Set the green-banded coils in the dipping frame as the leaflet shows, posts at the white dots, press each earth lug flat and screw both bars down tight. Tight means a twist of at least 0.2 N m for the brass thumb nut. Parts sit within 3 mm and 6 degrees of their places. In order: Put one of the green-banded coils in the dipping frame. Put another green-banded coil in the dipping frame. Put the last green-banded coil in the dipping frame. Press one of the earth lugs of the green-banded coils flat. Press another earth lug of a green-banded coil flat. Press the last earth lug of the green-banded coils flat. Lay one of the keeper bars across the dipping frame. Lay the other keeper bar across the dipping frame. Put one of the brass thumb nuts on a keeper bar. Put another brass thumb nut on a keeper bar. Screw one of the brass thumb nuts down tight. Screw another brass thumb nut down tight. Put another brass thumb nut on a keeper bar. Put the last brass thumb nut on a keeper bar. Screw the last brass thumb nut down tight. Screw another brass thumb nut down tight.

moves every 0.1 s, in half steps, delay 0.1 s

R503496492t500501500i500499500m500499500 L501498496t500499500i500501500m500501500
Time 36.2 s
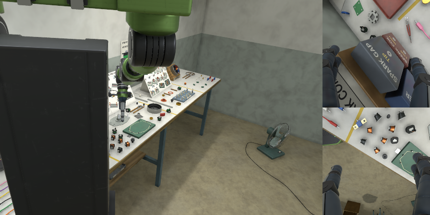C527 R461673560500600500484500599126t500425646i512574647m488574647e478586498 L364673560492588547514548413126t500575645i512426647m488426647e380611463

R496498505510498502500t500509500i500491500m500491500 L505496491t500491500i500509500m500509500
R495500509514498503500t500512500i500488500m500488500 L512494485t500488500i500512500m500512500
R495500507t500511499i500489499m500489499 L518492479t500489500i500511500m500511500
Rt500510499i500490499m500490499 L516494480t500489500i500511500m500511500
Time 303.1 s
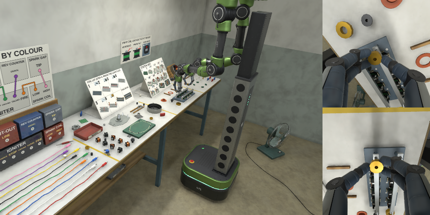C527 R586709802500600501590501456017t500481645i512515646m488515645e681628767 L556709752503600494452507587016t500517645i512483645m488484646e613629673

R505520496510496515500i500491497 L506518498508500505500
R501520497507498512500 L504520499506500504500
R503520497 L502518499
R502514499 L502514499503500501500
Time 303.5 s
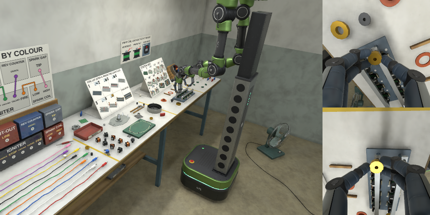C527 R586712802493600506591509459016t500481645i512515646m488515645e683628766 L557712752500600498452502588016t500517645i512483645m488484646e614629672

R502510499 L502510499
hold
hold
Lm500506498
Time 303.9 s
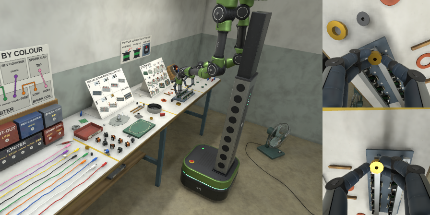C527 R586714802491599506590511459016t500481645i512515646m488515645e683628766 L557714752500600499452501588016t500517645i512483645m488484646e614629672

hold
hold
hold
hold
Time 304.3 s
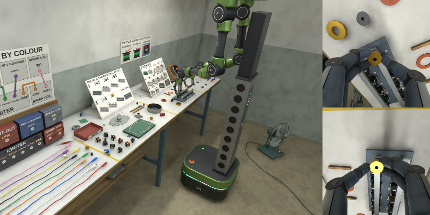C527 R586714802491599506590511459016t500481645i512515646m488515645e683628766 L557714752500600499452501588016t500517645i512483645m488484646e614629672

R499498498
hold
hold
hold
R501502497500510500500 L501502497500526500500
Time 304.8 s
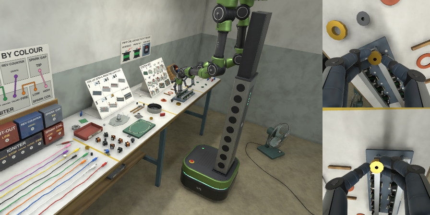C527 R586714801491599506590511459016t500481645i512515646m488515645e683628766 L557714752500600499452501588016t500517645i512483645m488484646e614629672

R501504497500524500500t500508498i500492497m500493498 L503504497500554500500t500490496i500507498m500505499
R500506496500538500500t500507498i500493497 L503506497500586500500t500491497m500504499
R501504497500546500500m500494498 L502504499500606500500t500492497i500506498
R499500498500554500500t500507498i500494498 L502502499502622499500m500503499
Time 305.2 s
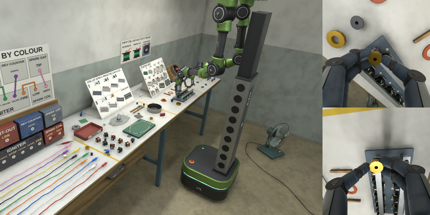C527 R586715801492599507585510448017t500481645i512515646m488515645e682628767 L557715752499600498478502598017t500517645i512482646m488484646e614629673

R499498498501560502500i500495499m500496499 L502498499502638499500
R499498496501566502500 L501498497504650499500t500492497
R499498496503570501500 L499498498504658499500
R499498498503572501500 L499498498503662497500
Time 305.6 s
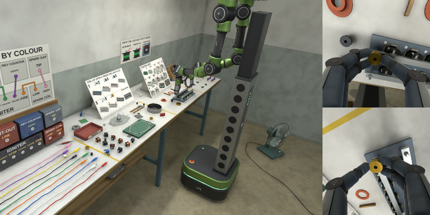C527 R586715801495599509564510424017t500480646i512515646m488514645e680629769 L557715752498600499548502588017t500517645i512482646m488484646e609629679

R499498498502572499500 L499498498501662497500
R499498498502572499500 L498498501499662498500
R499498498500572500500 L498498501499662498500
R499498498500572500500 L498496501497662499500
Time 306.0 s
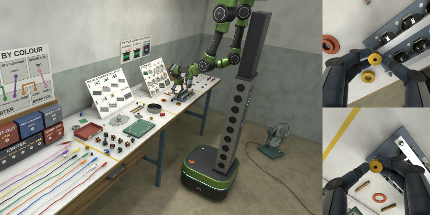C527 R586715801498599511531511406017t500480646i512515646m488514645e673629770 L557715752498600502598502520017t500517645i512483645m488484646e599628689

R499498498500572500500 L498496501497662499500
R499498498500572500500i500496499 L499496503497662499500t500493498i500505499
R499498498499572498500 L500498504497662499500
R501498497499572498500m500497499 L500498504497662499500i500504499
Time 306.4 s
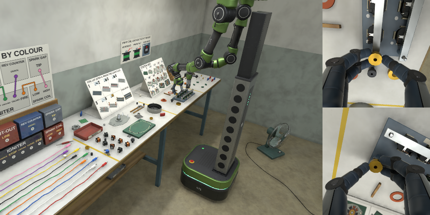C527 R586715801502599511494511401017t500480646i512515646m488514645e664629771 L557715751500600503579502439017t500518645i512483645m488484646e593625698

R501498497499572498500 L500498504498662501500
R501498497499562498500 L501498504498642501500
R501498497499542498500 L501496504496596501500
L501498504496552501500
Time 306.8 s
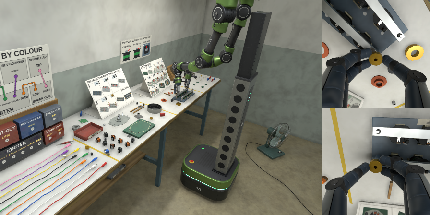C527 R586715801506599509457511411017t500480646i512515646m488514645e654628772 L556715751502600501504501400017t500518645i512484645m488485646e596625701

hold
L503498503
hold
R501498497500500500500
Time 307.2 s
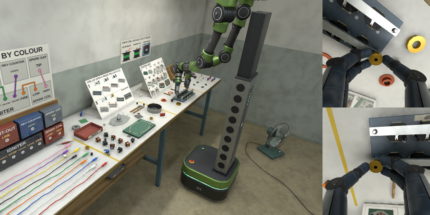C527 R586715801507599509454511412017t500480646i512515646m488514645e653628772 L556715751502600500495500400017t500519645i512484645m488485646e597625701

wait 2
R504496500490500508500t500505498i500498499m500498499 L503496503501500504500t500495499i500502500m500501500
R505494502480492514500t500501500i500499500m500499500 L505494502502492506500t500499500i500501500m500501500
R506494504479454512500t500499500i500501500m500501500 L505492502502454506500t500501500i500499500m500499500
R505494502486410508500t500497500i500503500m500503500 L505494502501408504500t500502500i500497500m500497500
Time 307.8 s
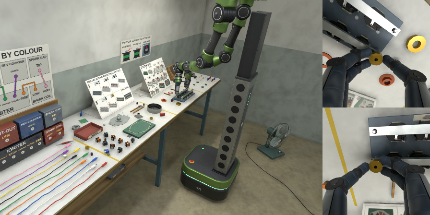C527 R586715801504600506454507412018t500479646i512515646m488514646e655628772 L557715752501600500496500400019t500520646i512484646m488484646e597625701

R503496501493376503500t500496500i500504500m500504500 L505494502501372502500t500503499i500495500m500496500
R502496499498358501500t500494500i500508500m500509500 L503496501500354500500t500505499i500493500m500493500
R499498498501352502500t500496500m500508501 L502496499499348498500t500505499m500493500
R501498497501352502500 L501498497501350497500t500503500i500495501
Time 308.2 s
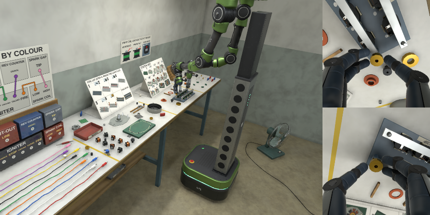C527 R586714802501600499505499400028t500475646i512520646m488519646e667629771 L557714752499600501549502413027t500524645i512479646m488480646e594624701

R501500497501364504500i500503500 L501498497501362497500
R502500499501378504500m500502500 L502498499501376497500
R500498500502394506500 L502498499501384497500
R499498503502426506500 L502498499501378497500
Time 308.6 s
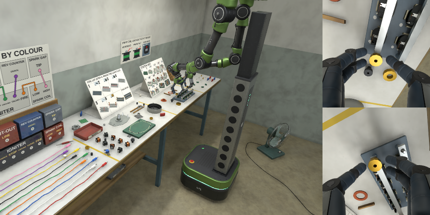C527 R586715801502600498572497431035t500473646i512525646m488525647e676629769 L557714753499600501596502471035t500527645i512475647m488475646e594625697

R497498503 L502498499501366497500m500499500
L502498499502354499500
L502498499502348499500
L502498499504346499500
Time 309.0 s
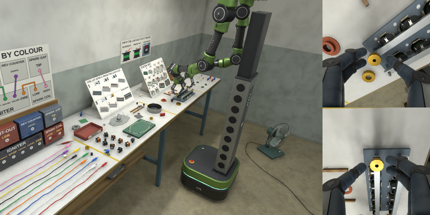C527 R585715801500600500590500457036t500473646i512526646m488526646e678629768 L557714753499600500592501538035t500527645i512475647m488474646e599628689

L502498499504346499500
L502498499504350500500
L500500500503356501500
L500500500503368501500
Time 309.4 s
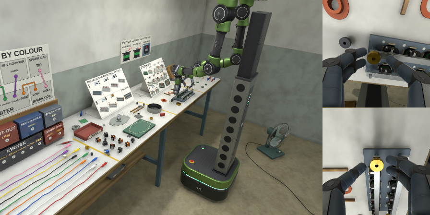C527 R585715801500600500590500457036t500473646i512526646m488526646e678629767 L557714753500600499534501594036t500527645i512475647m488474646e608629679

L500500500503382501500
L498500501503394503500
L501498502503420503500
L501498504503450503500
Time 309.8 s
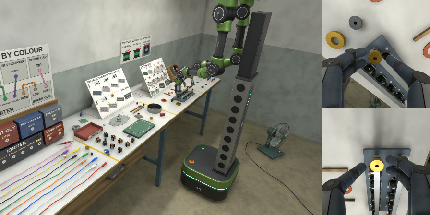C527 R585715801500600500590500457036t500473646i512526646m488526646e678629768 L557715752501600499468501595036t500527645i512475647m488474646e614629673

hold
hold
hold
hold
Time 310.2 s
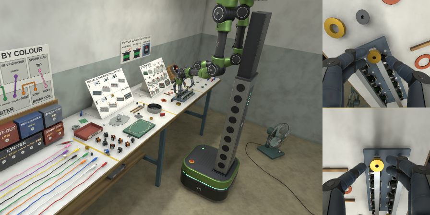C527 R585715801500600500590500457036t500473646i512526646m488526646e678629768 L557715753500600501448499586036t500527645i512475647m488474646e614629672

Rt500503499i500499500m500499500 Lt500499500i500502500m500501500
Rt500506499i500496500m500495500 L502498499500502500500t500495500i500505500m500504500
hold
R502498499500502500500t500504500i500496500m500495500 Lt500495500i500505500m500504500
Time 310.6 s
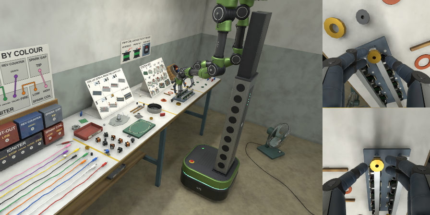C527 R585715801500600500590500457030t500476645i512524646m488523646e678629768 L557715753500600500449499586030t500524645i512477647m488476646e614629672

Rt500504500i500496500m500495500 L500500500500502500500t500496500i500501500m500504500
R502498499502506499500t500504500i500496500m500496500 L500500500500506500500t500496500i500500499m500504500
R502500499502526499500t500504500i500496500m500495500 L500500500500526500500t500496500m500504500
R502500499500552500500t500499500i500496500m500495500 L502498499500552500500t500496500m500504500
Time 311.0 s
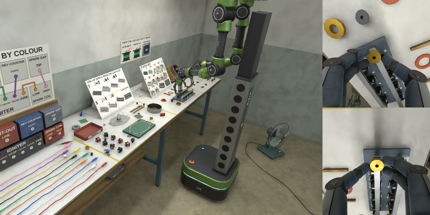C527 R585714801500600500590500455021t500481645i512519646m488518646e678629768 L557715753500600500450500587023t500519645i512478647m488481646e614629672

R504500499500580500500i500499500m500495500 L504498499500580500500t500496500i500500501m500504500
R502500499500602500500t500503500m500499500 L502498499501602502500t500496500i500499500m500499500
R500498500502622499500t500508498i500498499m500499499 L502498499501622502500t500498499i500501500m500501500
R501498502503640501500i500497499m500498499 L503500501503640501500t500495498i500504499m500504499
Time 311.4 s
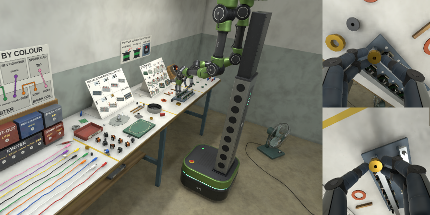C527 R586715801501600499564499423020t500479646i512517646m488515647e676629769 L557715753499600499489501599020t500517646i512477647m488482647e613629674

R503498501503652501500t500507498 L504498500502652499500t500492496i500506498m500507497
R504498500503658501500t500507498i500497499m500497499 L503498501502660499500m500507498
R506498498502662499500t500508498i500496499 L502496499501662497500
R506498498501662497500t500508497m500496498 L500496500499662498500t500494498m500508498
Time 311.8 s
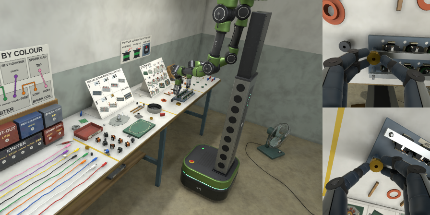C527 R586715802499600499479499402018t500481646i512517646m488515646e663629772 L557715752498600500571501570017t500515644i512480646m488482646e604629684

R505498496500662496500t500509497i500495499m500495498 L500496500499662498500
R505498496499662496500 L500496500499664498500
R504498494499662496500 L500496500497664499500
R504498494497664497500 L499496503497664499500
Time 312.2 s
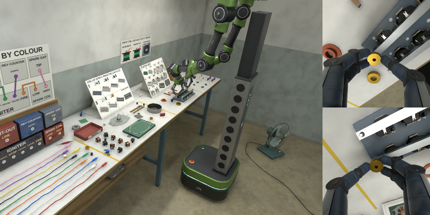C527 R586715802499600501418499443017t500481645i512516646m488514646e652627774 L557715752498600501600502502017t500516645i512481645m488482646e597627691

R503498492497664499500i500496498 L499496503498662501500t500492497i500501500m500507498
R503498492496662500500 L499496503496662501500
R503498492496662500500 L499496503496664501500
R502498493496662500500 L500496504496664501500i500502500m500505498
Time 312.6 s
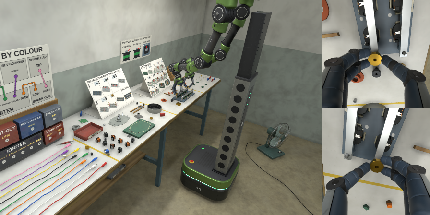C527 R586715802499600502403499526017t500482645i512517646m488515646e645626778 L557715751499600502566502425018t500517645i512482645m488483646e593625699

R500498494496664501500 L500498504496664501500
R497498493496664501500 L500498504497664503500
R498498494497664503500 L500498504499664503500
R496498495497664503500 L500496504500664504500
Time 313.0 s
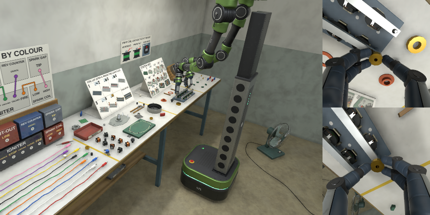C527 R586715801501600502457499590017t500483645i512517646m488516646e649626780 L557715751501600501486501401018t500518645i512483645m488484646e598625699

R497498497497664503500 L500496504500664504500
R497498497497664503500t500506498i500493498m500493497 L500498506500664504500m500503500
R497498499497664503500 L502498506500666504500
R497498499500664504500 L502498506501666504500
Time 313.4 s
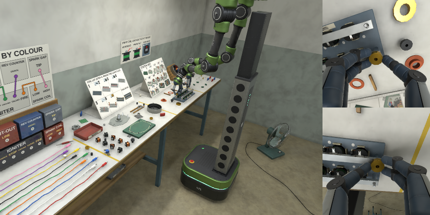C527 R586715801502600501542498591017t500483645i512518646m488516646e660629776 L556715752501600501415501447018t500519645i512483645m488485646e605628689

R497498499500658504500 L502498506502658506500m500502499
R500496500501644504500 L504498505502644506500
R500496500501630504500 L504498505504630505500
R500496500502616506500 L503498503503616503500i500502499
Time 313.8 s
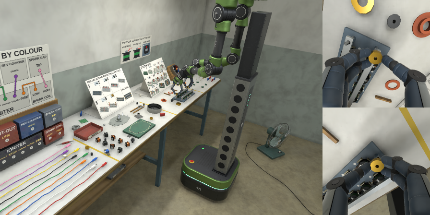C527 R586715801502600500595498531017t500482645i512517646m488515645e672629769 L556715752501600499404501527018t500518645i512482646m488485646e610629678

R500498500502602506500 L503496503503602503500
R500498500502576506500m500495499 L501496504504576505500i500503499
Li500504499m500503499
hold
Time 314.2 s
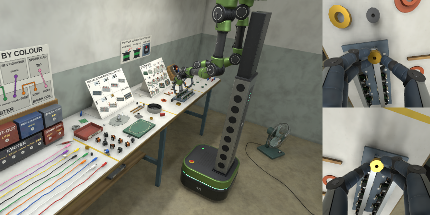C527 R586715801501600499598499480016t500482645i512517646m488514646e677629767 L556715753500600499430500571017t500516645i512480646m488484646e613629673

L502498499503508501500t500494498
R500498500 Lt500496499i500505498m500502499
L502498499t500495499i500506498m500503499
Lt500496499i500505498m500502499
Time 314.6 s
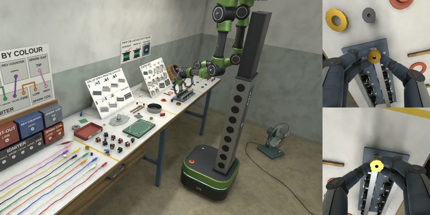C527 R586715801500600500597500475017t500482645i512517646m488514646e678629767 L556715753499600501434499575018t500516645i512479646m488483646e614629672

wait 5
Rt500505499i500496499m500497499 Lt500497499i500504499m500502500
R501498497500496500500t500501500i500499500m500499500 L504498500499494498500t500499500i500501500m500501500
R501498497500470500500t500499500i500501500m500501500 L504498499499468498500t500501500i500499500m500499500
R503498497500442500500t500498500i500502500m500502500 L504498499499440498500t500502500i500498500m500498500
R501498497500416500500t500497500i500503500m500503500 L501498497500416500500t500503500i500496500m500496500
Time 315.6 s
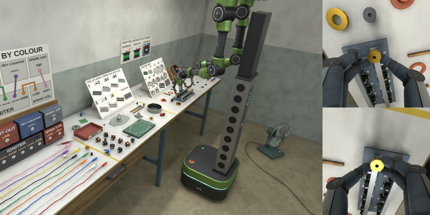C527 R585715801500600500598500478018t500481646i512518646m488515646e678629767 L557715753500600501431499572019t500517645i512479646m488483646e614629672

R501498497500392500500t500495500i500504500m500506500 L501498497500392500500t500505500i500495500m500495500
R499498498499372503500t500493500i500506500m500509500 L499498498501372502500t500509499i500495500m500494500
R499498496499354503500t500495500 L497498499501354502500t500509499i500499500m500495500
R499498496497344503500 L498496501501344502500t500505499
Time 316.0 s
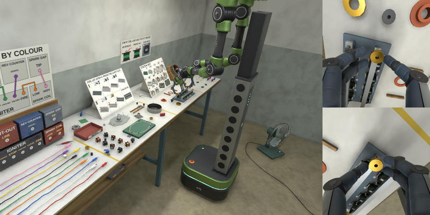C527 R586715801502600501593498537031t500474646i512523646m488523646e672629769 L557715752501600500402501520033t500525645i512473646m488477646e610629678

R499496498497338503500 L498496501501340502500t500501500m500498500
R500496500498336501500i500501500 L500496500501338502500
R502496499497336499500 L501498497498336501500t500499501i500500501
R504498499499336498500 L503498497497336499500
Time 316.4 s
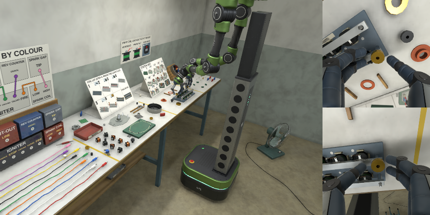C527 R586715801499600501533499595035t500473646i512525647m488526646e660628776 L557715753499600502420501440037t500528645i512474646m488475646e605628690

R506498498499338496500 L503498497499336496500
R506498498499338496500 L505496496499338496500
R504496499500338496500 L505496496500338496500
R504496499501336497500 L506496498500338496500
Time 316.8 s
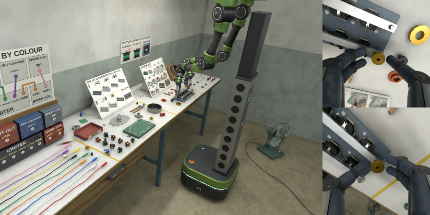C527 R586715801498600500458499591036t500473646i512526647m488526646e651627780 L557715752498600502484502401036t500527646i512474647m488475646e599626698

R504496500501336497500 L504498499500336496500
R504498500501336497500 L504498499500336496500
R504498500503338497500 L504498500500336496500
R503498501503338497500 L504498500502336495500
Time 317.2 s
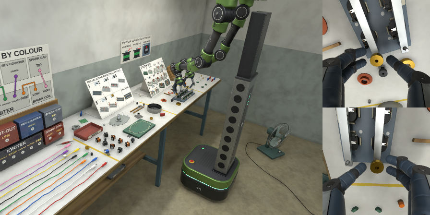C527 R586715801498600500404498526036t500473646i512526647m488526646e645626779 L557715752498600501565502424036t500527646i512474647m488475646e594625701

R503498501503336497500 L504498500502336495500
R503496501501336497500 L502496499503336497500
R502496499502336499500 L503496501503336497500
R502498499502336499500 L503498501504336499500
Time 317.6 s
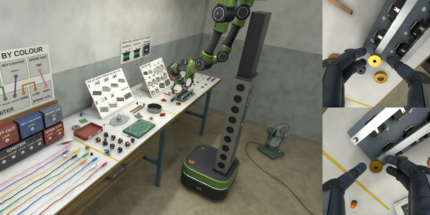C527 R586715801499600499418499443036t500473646i512526647m488526646e650627775 L557715753498600500600502502036t500527646i512474647m488474646e595626694

R502498499503336501500 L503498501504336499500
R500498500503336501500 L501498502504336499500
R500498500503340503500 L500498500504340499500
R500498500501344504500 L500498500504344500500
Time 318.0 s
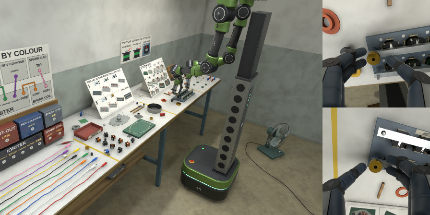C527 R586715801501600498491499400036t500473646i512526647m488526646e664629771 L557715753499600499563501578036t500527646i512474647m488474646e605629683

R500498500501356504500 L500498500505356502500
R500498500500374504500 L499498503503372503500
R498500501500388504500 L499498503503388503500
R496500501500406506500 L499498503503406503500
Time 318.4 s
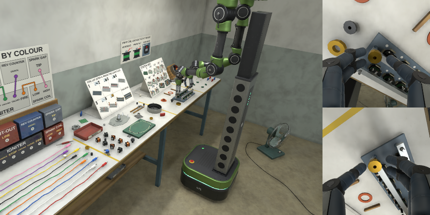C527 R586715801502600499570498429036t500473646i512526647m488526646e676629769 L557715752501600499481501598036t500527646i512474647m488474646e613629674

R496500501502436506500 L500498504505436502500
hold
hold
R502498499
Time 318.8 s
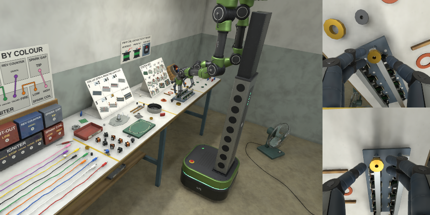C527 R585715801501600500590499456036t500473646i512526647m488526646e678629768 L557715753500600500450500587036t500527646i512474647m488474646e614629673

R502498499500498500500
hold
hold
hold
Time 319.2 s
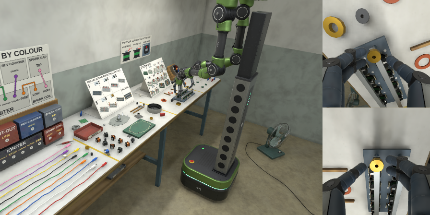C527 R585715801500600500591500458036t500473646i512526647m488526646e678629768 L557715753500600501448499586036t500527646i512474647m488474646e614629672

Rt500505500i500495500m500496500 Lt500495500i500506500m500505500
R502498499500502500500
Rt500505500i500495500m500496500 Lt500495500i500506500
Rt500505500i500495500m500496500 L502500499500502500500t500495500i500501499m500505500
R502500499500502500500t500505500i500495500m500496500 Lt500495500i500500499
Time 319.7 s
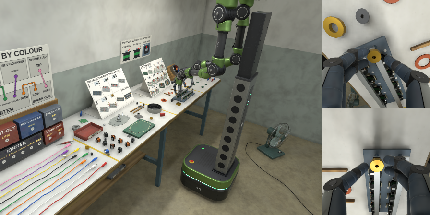C527 R585715801500600500590500457027t500478646i512521647m488522646e678629768 L557715753500600501448499586028t500523646i512478647m488479646e614629672

R502500499500506500500t500505500i500495500m500496500 L500500500500506500500t500495500m500505500
R502500499500526500500t500500499i500499500m500496500 L502498499501526502500t500495500m500505500
R504500499500552500500t500499500m500496501 L502498499499552503500t500495500m500505500
R504500499500580500500m500496501 L502498499499580503500t500495500m500499500
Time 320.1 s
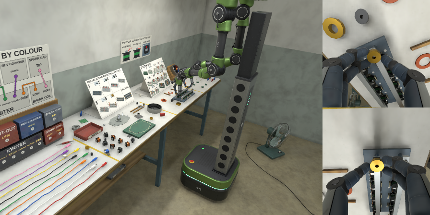C527 R585715801500600500589499454020t500481646i512518647m488518646e678629768 L557715753500600501452499588020t500517646i512477647m488483647e614629673

R502498499501600502500m500495500 L502498499500600500500t500497498i500502499m500502499
R501498502503616501500i500501500m500494500 L502500499500618500500t500494497i500505499m500504498
R501498502503634501500m500493499 L502500499502634499500t500492496i500507499m500507498
R501498502502648499500t500505498i500498499m500497498 L500498500502648499500i500506499
